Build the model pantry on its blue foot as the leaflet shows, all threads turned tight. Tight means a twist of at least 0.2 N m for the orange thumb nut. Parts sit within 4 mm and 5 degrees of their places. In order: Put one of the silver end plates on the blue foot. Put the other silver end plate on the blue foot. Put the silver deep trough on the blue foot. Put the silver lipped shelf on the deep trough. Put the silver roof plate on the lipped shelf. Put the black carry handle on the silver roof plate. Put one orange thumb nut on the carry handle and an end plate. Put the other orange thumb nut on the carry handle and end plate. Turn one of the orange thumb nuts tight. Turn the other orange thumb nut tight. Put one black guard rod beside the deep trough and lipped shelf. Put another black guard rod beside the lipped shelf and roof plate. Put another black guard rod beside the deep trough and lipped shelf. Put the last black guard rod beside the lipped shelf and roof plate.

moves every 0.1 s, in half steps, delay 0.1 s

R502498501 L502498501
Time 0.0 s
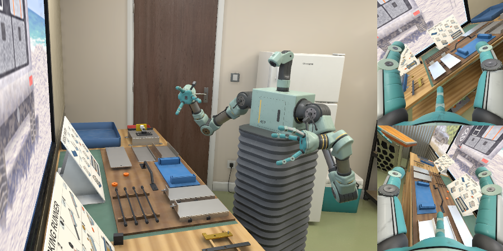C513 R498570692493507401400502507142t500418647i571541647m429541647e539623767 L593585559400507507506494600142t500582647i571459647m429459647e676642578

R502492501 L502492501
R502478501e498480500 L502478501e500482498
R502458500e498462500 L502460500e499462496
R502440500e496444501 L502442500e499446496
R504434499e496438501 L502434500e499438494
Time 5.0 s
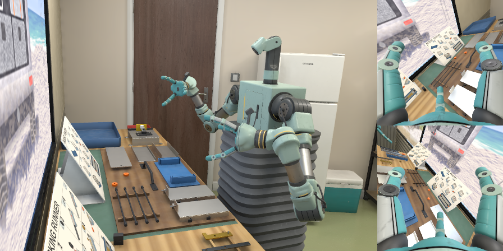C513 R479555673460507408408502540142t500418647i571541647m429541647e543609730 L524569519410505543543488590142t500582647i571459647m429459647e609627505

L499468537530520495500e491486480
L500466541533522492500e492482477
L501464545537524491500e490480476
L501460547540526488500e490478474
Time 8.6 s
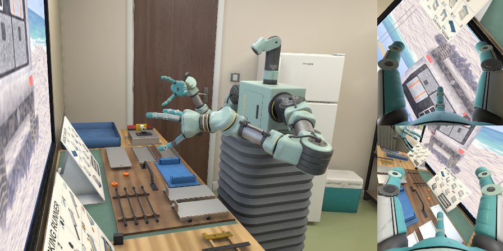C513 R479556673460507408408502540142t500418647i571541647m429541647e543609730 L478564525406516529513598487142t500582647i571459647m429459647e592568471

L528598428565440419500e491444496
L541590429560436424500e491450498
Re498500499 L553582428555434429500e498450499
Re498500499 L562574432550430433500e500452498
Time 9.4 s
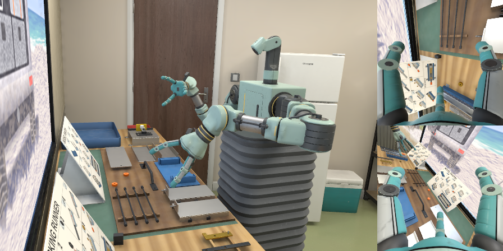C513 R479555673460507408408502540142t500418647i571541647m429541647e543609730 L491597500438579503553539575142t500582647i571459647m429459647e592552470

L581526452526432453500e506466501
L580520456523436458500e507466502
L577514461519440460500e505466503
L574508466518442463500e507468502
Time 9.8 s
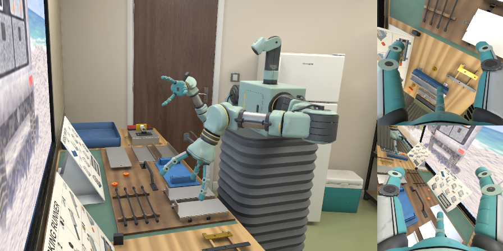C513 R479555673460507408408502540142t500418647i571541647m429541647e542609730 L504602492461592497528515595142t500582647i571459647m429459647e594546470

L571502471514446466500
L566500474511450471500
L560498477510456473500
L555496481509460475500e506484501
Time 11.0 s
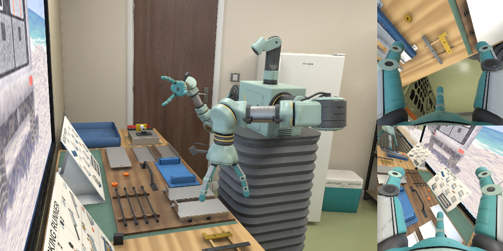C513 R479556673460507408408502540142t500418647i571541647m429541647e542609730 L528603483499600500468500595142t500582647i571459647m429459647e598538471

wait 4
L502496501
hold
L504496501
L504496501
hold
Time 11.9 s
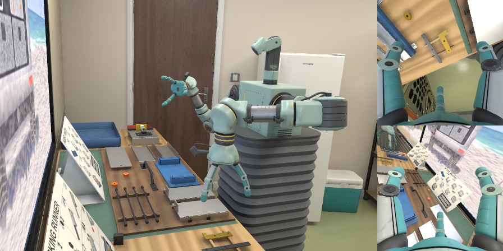C513 R479555673460507408408502540142t500418647i571541647m429541647e542609730 L529603483500600500467500595142t500582647i571459647m429459647e599538471

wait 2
Lt500503499i502499499m498499499
Lt500511494i510494495m490494495
Lt500520487i518490488m482490488
Lt500523483i521488484m479488484
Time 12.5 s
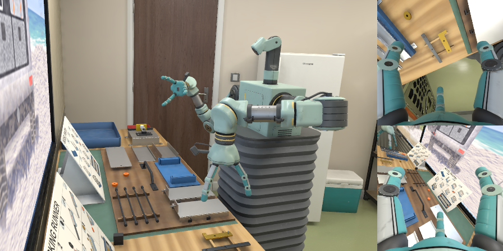C513 R479555673460507408408502540142t500418647i571541647m429541647e542609730 L529603483500600500467500595142t500585645i573458646m427458646e599538471

Lt500518485i516490486m484490486
Lt500510491i510494491m490494491
Lt500503497
hold
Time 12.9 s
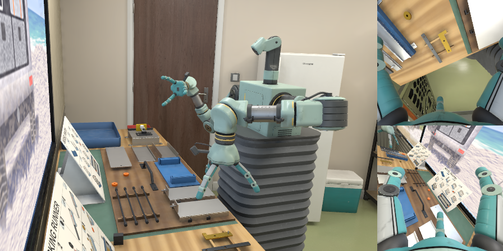C513 R479555673460507408408502540142t500418647i571541647m429541647e542609730 L529603483500600500467500595142t500608629i593446631m407446631e599538471

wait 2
R503498497498498499500
R502498493495496497500
R501498487491494496500e497504495
R502496481488492493500e496506493
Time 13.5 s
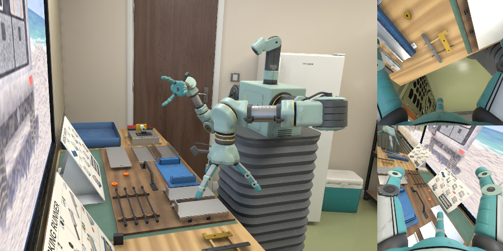C513 R479555673461506408408504539142t500418647i571541647m429541647e542609730 L529603483500600500467500595142t500609627i595445629m404445629e599538471

R502496475484488492500e495508489
R501494469479486489500e492512485
R500494465474484486500e490516482
R499494461471482482500e487518479
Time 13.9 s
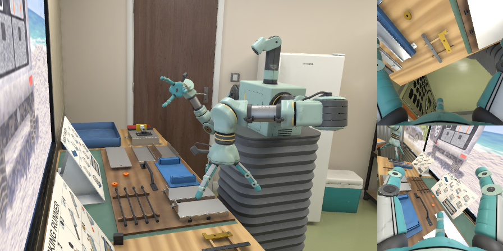C513 R479555668467499405406512532142t500418647i571541647m429541647e542610728 L529603483500600500467500595142t500609627i595445629m404445629e599537471

R500492457466478479500e485522473
R497490451463476476500e482522469
R496488450458474471500e481524465
R491486447455472468500e479526464
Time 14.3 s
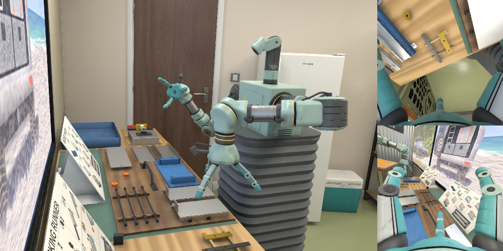C513 R479553661478485404405527517142t500418647i571541647m429541647e540613725 L529603483500600500467500595142t500609627i595445629m404445629e599537471

R489486445452468462500e478528458
R484484442451466458500e475526455
R480486441449464450500e476528450
R474488436448464447500e475528446
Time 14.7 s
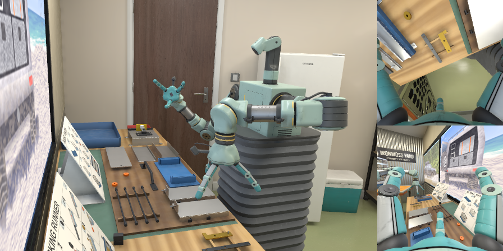C513 R477551652489464408413548491142t500418647i571541647m429541647e536618719 L529603483500600500467500595142t500609627i595445629m404445629e599538471

R467494432447462441500e474528442
R460498427447460434500e471528439
R454504419450456430500e470526435
R449514407453454423500e469524431
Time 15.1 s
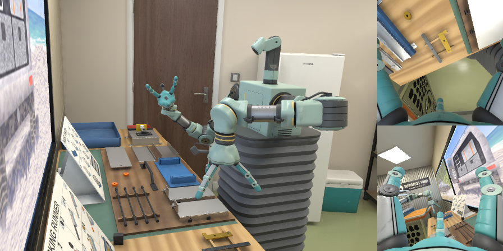C513 R472549642492441420438566458142t500418647i571541647m429541647e532622710 L529603483500600500467500595142t500609627i595445629m404445629e599537471

R446524394458450418500e468522427
R444538380463448412500e470520425
R449552362468446409500e469518423
R456566342473444406500e469514421
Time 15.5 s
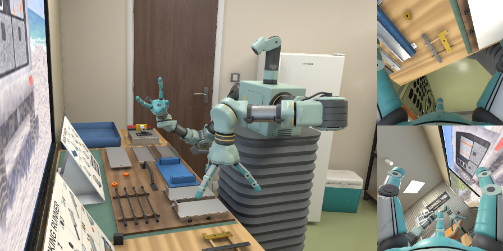C513 R463552627485429431479571432142t500418647i571541647m429541647e527626699 L529603483500600500467500595142t500609627i595445629m404445629e599537471

R470580322481442402500e468512419
R488594303490440399500e470508419
R511610290500438397500e470504419
R539622277509436399500e470500417
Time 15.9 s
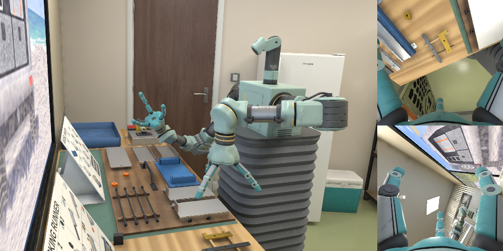C513 R456566596467435432544554428142t500418647i571541647m429541647e523628686 L529603482500600500467500595142t500609627i595445629m404445629e599538471

R566634270519438401500e467494415
R584638276534444412500
R588630300552456432500
R578612337564468460500e448466430
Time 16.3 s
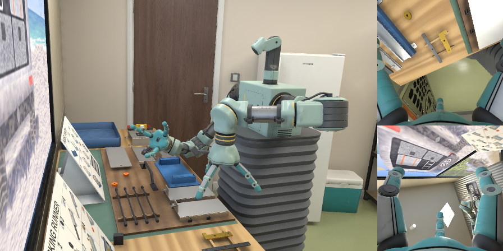C513 R466588559465461415585524454142t500418647i571541647m429541647e518628672 L530603482500600500467500595142t500609627i595445629m404445629e599538471

R563592376570476485500e444456439
R554576407575478503500e442450446
R555568427574474515500e442446448
R559564445575470523500e443444450
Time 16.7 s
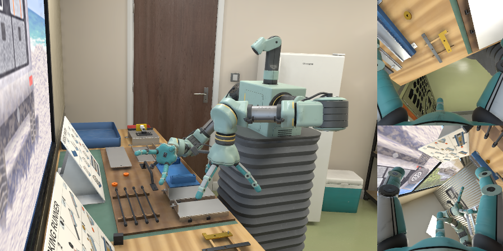C513 R476605538475499403593528476142t500418647i571541647m429541647e511623662 L529603482500600500467500595142t500609627i595445629m404445629e599537471

R564562460572464528500e447442451
R567560478571460530500e450440452
R568558494570456533500e454438453
R567554507568452535500e456438455
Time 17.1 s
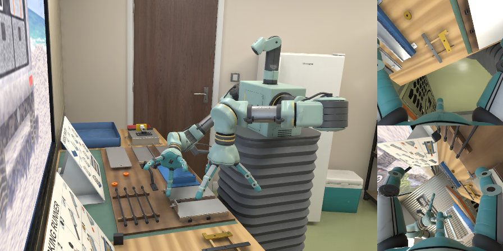C513 R486616531491535407589545508142t500418647i571541647m429541647e503615654 L529603482500600500467500595142t500609627i595445629m404445629e599537471

R564548520566448536500e460438454
R559542531562446537500e465440457
R553536541560442535500e467440458
R547532550555442534500e472442461
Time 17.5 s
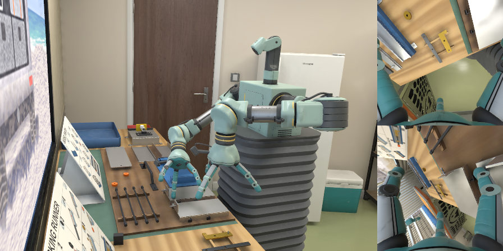C513 R496624533503562421574551543142t500418647i569539648m429541647e497606648 L530603482500600500467500595142t500609627i595445629m404445629e599537471

R538528557553442533500i505505498e475444463
R529522561551442531500i507507497e479448466
R521516561546444528500i508509496e482452467
R514510560543444527500i508509495e484452469
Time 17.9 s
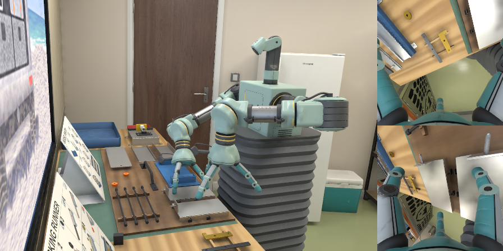C513 R503630543511585449541543580142t500418647i568538648m429541647e493597642 L530603482500600500467500595142t500609627i595445629m404445629e599537471

R510502559539446526500e487454470
R505494556537448524500i500499500e489454470
R500492553534452521500i498497502e490458474
R497490548531456519500i497497502e492462475
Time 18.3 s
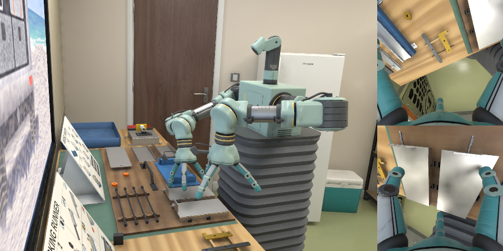C513 R504631553510595472510527596142t500418647i574544645m429541647e490589638 L529603482500600500467500595142t500609627i595445629m404445629e599537471

R494488543528458516500e494466477
R493486539524462515500e495468479
R492486535522466513500e496472482
R493486530519472512500e496476484
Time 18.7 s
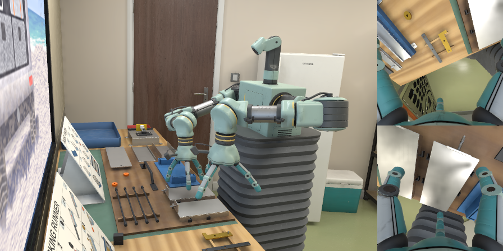C513 R503630559506599487488514598142t500418647i571541646m429541647e489584635 L530603482500600500467499595142t500609627i595445629m404445629e599537471

R494488526516476508500e499480486
R494488520512480507500e499484488
R495490515510486506500e500488490
R498494511507490504500
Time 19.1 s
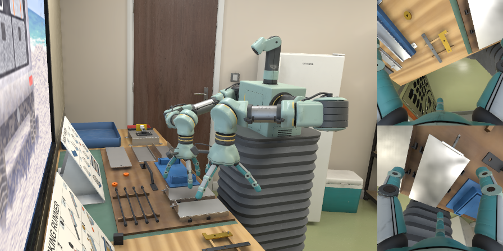C513 R502628564501600498472503596142t500418647i571541647m429541647e488580634 L530603482500600500467500595142t500609627i595445629m404445629e599537471

R500496508
hold
hold
hold
hold
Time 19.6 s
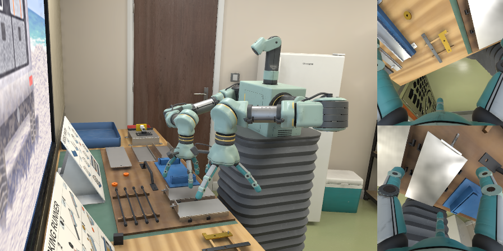C513 R501628565500600500469500595142t500418647i571541647m429541647e488579633 L530603482500600500467500595142t500609627i595445629m404445629e599538471

hold
R503494503
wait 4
Rt500497499i502501499m497501499
Rt500489494i509505494m490506494
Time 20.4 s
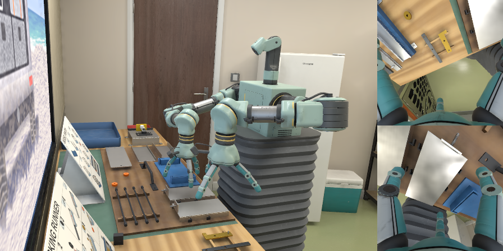C513 R502628565500600500469500595142t500418647i571541647m429541647e488578633 L530603482500600500467500595142t500609627i595445629m404445629e599538471

Rt500480487i518510488m482511488
Rt500477483i521512484m479512484
Rt500482485i517510486m483510486
Rt500491491
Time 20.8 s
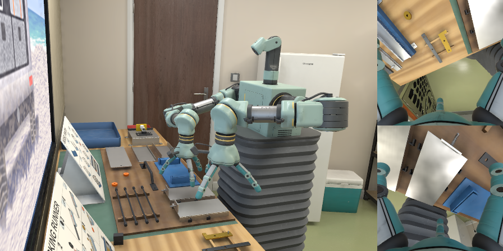C513 R502628565500600500469500595142t500396633i589551635m411551635e488578633 L530603482500600500467500595142t500609627i595445629m404445629e599538471

hold
hold
R501522504t500502501i498499501m501499500
R501546506t500510509i490494507m510494507
R501570506498500499500t500513511i489493509m511493509
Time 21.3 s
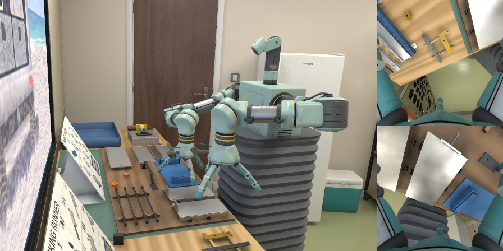C513 R502628565500600500469500595142t500392628i594554630m405555629e488579633 L530603482500600500467500595142t500609627i595445629m404445629e599538471

R503576505t500512510i489494508m511494508
R503570503t500512508i491495507m510495507
R501558504t500504503m507496505
R501538504t500504503i495497504m505497504
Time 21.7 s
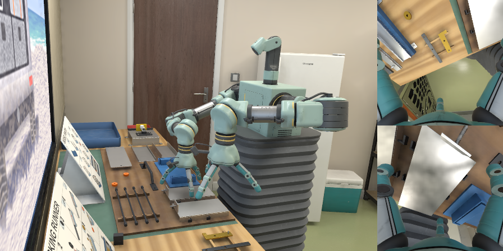C513 R502640565501600500469501595142t500406639i581547639m417548638e491589635 L529603482500600500467500595142t500609627i595445629m404445629e599538471

Rt500498499i499499501m500499500
Rt500506503i490494505m509495505
Rt500502501i499500500m502499501
Rt500507503i490494505m509495505
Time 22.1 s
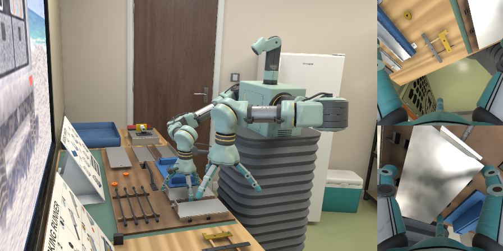C513 R502645565501600499469501595142t500409641i577544643m422545642e493593635 L530603482500600500467499595142t500609627i595445629m404445629e599538471

Rt500499500i504502498m498501499
Rt500506504i492495503m509495503
Rt500505502m508495502
Rt500516506
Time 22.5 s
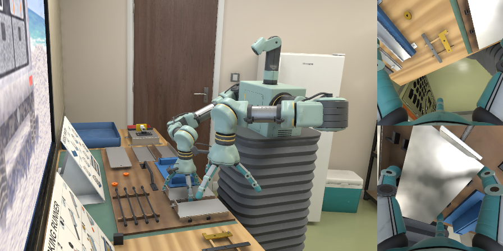C513 R502645565500600499469501595142t500413644i573542645m427542644e493593635 L530603482500600500467499595142t500609627i595445629m404445629e599538471

Rt500514505i494497501m508496501
Rt500522506i495497500m507496500
Rt500525506m508494501
Rt500526506i498496500m505494501
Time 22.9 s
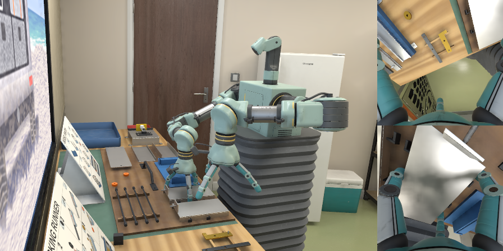C513 R502645565500600499469501595136t500422648i565540646m437539646e493593635 L530603482500600500467499595142t500609627i595445629m404445629e599538471

Rt500526505m503493502
Rt500526505i499493501
R501500504502500501500t500524504m502491502
Rt500523504i500491502
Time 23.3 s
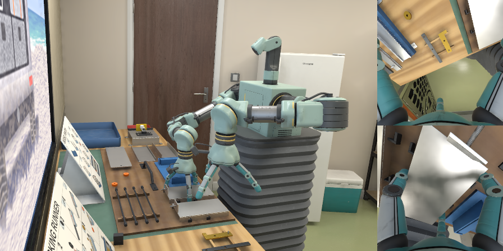C513 R502644565501600498469502595136t500428650i565544645m437543645e493593636 L530603482500600500467499595142t500609627i595445629m404445629e599538471

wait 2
R501474504
R501446504
R501410504e476432487
R502386501
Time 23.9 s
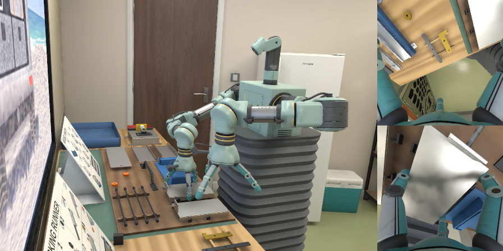C513 R501641565500600499469501595136t500429651i566545645m437545645e492591635 L529603482500600500467500595142t500609627i595445629m404445629e599538471

R502372501
R503372503
R503386503
R501406504
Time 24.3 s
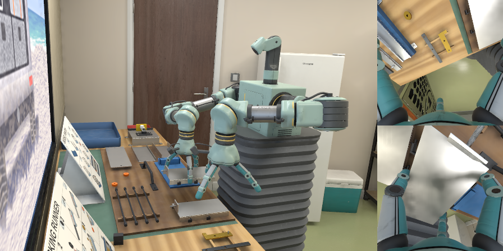C513 R502622565500600500469500595136t500429651i566545645m437545645e487576634 L530603482500600500467500595142t500609627i595445629m404445629e599537471

R501438504
R501464504
hold
hold
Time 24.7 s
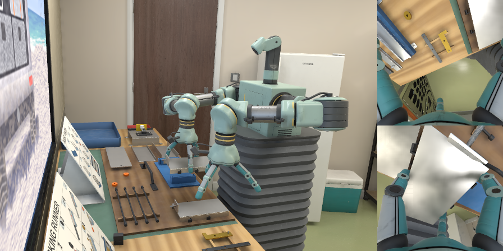C513 R502612565500600500469500595136t500429651i566545645m437545645e485565633 L529603482500600500467500595142t500609627i595445629m404445629e599537471

hold
hold
B500496500
B500485499
B499470499
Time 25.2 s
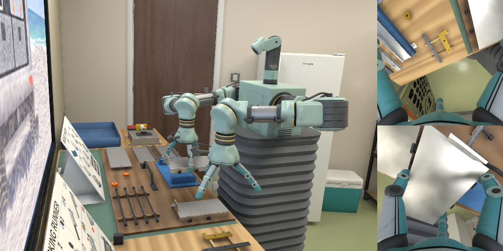C513 R502612566500600500469500595136t500429651i566545645m437545645e485565634 L529603482500600501467499595142t500609627i595445629m404445629e599537471

L497492515498500499500 B499456498
B499446497
B498441497
B498442497
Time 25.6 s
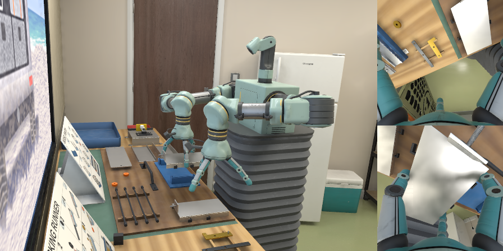C513 R496612582500600500469500595136t500429651i566545645m437545645e479565651 L524603499500600500468500595142t500609627i595445629m404445629e592537487

L506500492 B499449497
B499460498
B499475499
hold
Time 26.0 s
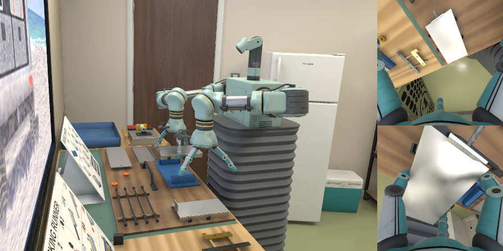C513 R489612604500600499470501595136t500429651i566545645m437545645e474565671 L516602521500600499469501595142t500609627i595445629m404445629e586537507

hold
hold
hold
hold
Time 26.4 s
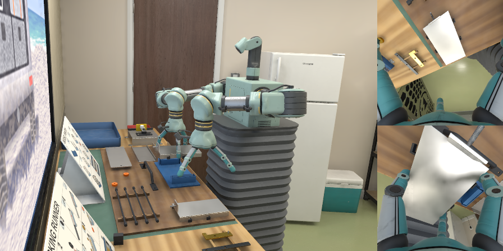C513 R489612605500600500470500595136t500429651i566545645m437545645e473565673 L516603521500600500469500595142t500609627i595445629m404445629e585537509

hold
hold
R502496501
hold
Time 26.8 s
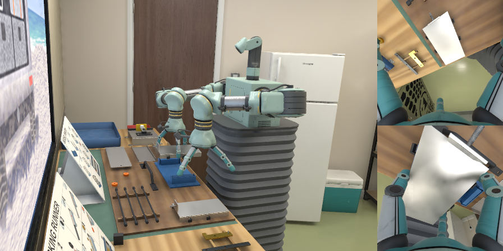C513 R489612606500600500470500595136t500429651i566545645m437545645e473565674 L515603523500600500469500595142t500609627i595445629m404445629e585537509

hold
hold
hold
hold
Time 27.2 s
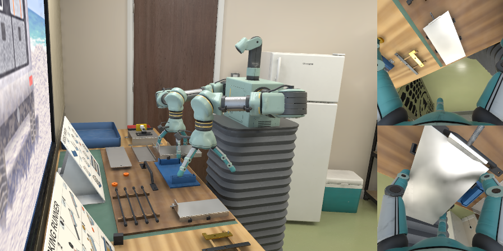C513 R489612605500600500470500595136t500429651i566545645m437545645e473565673 L516603522500600500469500595142t500609627i595445629m404445629e585537509

R500490508497518488500
R501484512495538479500
R500478518494558466500
R501476522495570460500
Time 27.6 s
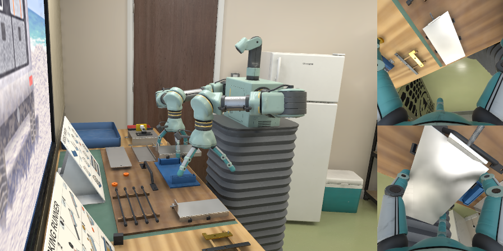C513 R489612606504600499477502597136t500429651i566545645m437545645e473565675 L516603522500600500469500595142t500609627i595445629m404445629e585537509

R500474525498576455500
R500474525499578453500
R499474523503578452500
R499474523507578451500
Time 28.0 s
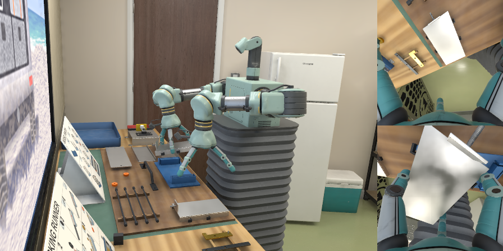C513 R489609609525596491518505598136t500429651i566545645m437545645e470564684 L516603522500600500469500595142t500609627i595445629m404445629e585537509

R499474523510576448500
R500474525512576448500
R500474525514574447500
R500474525518572446500
